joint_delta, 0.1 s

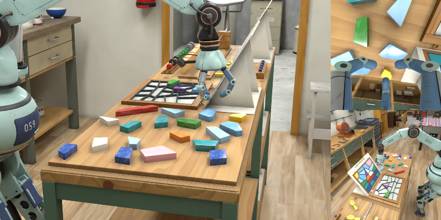R joints -13 47 67 -5 54 -54, 624 132 85, 8 -2 -100, 35 94 1, 43, tips 0 -30 132, 26 15 133, -26 15 132. Torso joints 289. Base. Camera 854 -1368 519, -23 93 -30, 97 25 0

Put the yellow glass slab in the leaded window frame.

R511609301499582548500t500500500i500500500m500500500 B500500500
